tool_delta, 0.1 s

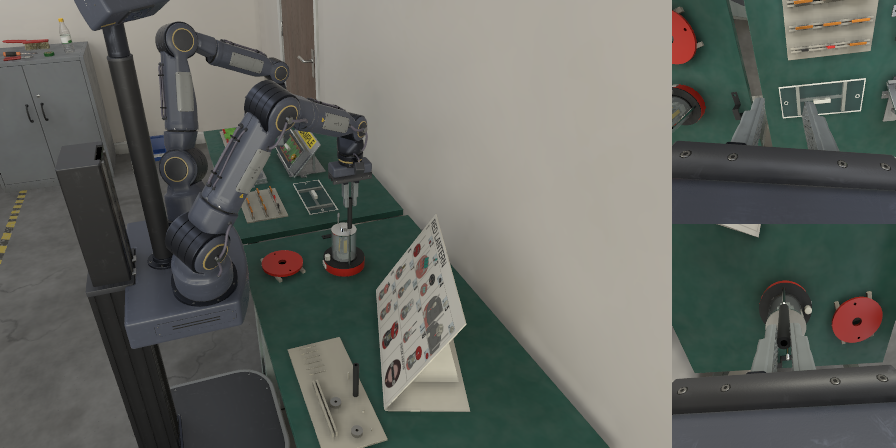R 32 728 1274, 0 100 -1, -94 0 -33, 12. L -189 676 1604, 0 100 0, -12 0 99, 40. Base. Camera 983, -1 53 85, 100 1 0

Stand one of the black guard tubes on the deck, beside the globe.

R500500507500500500496 L500500499500500500500
